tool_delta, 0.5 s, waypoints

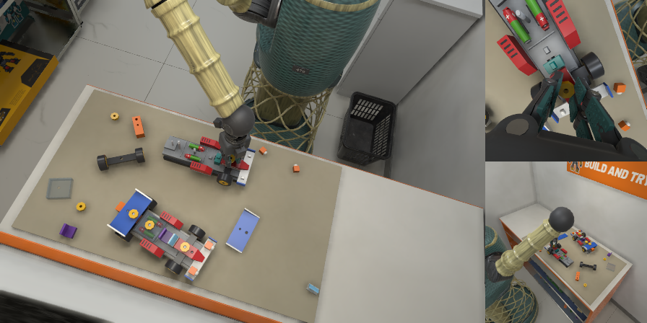R 69 980 452, -1 100 0, 90 1 44, 23. Base. Camera 1083, 10 91 41, 99 -11 0

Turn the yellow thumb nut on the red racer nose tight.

R501501499499500612477 B500500500
